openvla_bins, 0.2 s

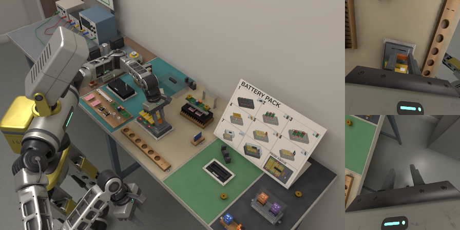R -106 349 1103, 41 70 59, -21 70 -68, 40. L -60 28 1519, 18 82 54, -74 48 -48, 28. Base. Camera 1186, 1 -70 -71

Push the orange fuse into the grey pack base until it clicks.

128 128 128 128 128 128 93 127 131 144 128 128 128 1 128 128 128
